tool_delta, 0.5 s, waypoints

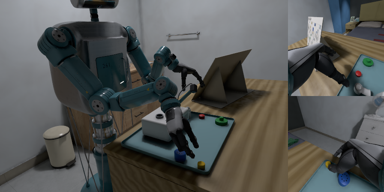R 120 339 491, 49 83 -25, -46 0 -89, 22, tips 16 21 124, 15 72 126, 6 43 74. L 225 269 913, 21 87 -45, -91 0 -42, 96, tips 15 12 123, 21 -106 124, 4 -106 125. Base. Camera 406, -3 31 95, 100 8 0

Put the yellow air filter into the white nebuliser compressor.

R492501550500500500499t500500500i500500500m500500500 L500500500 B500500500
